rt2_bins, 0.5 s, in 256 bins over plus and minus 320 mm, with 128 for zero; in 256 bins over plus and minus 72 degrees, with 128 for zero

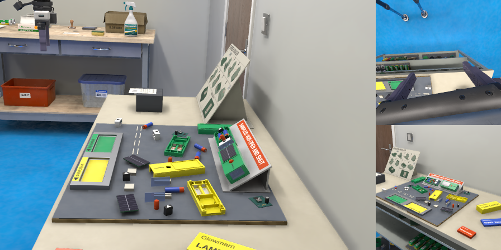R 570 255 1103, 0 0 -100, 0 100 0, 110. Base. Camera 728 -1296 1346, 23 91 -33, 97 -22 5

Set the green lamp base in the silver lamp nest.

0 128 128 128 128 128 128 0 133 124 127
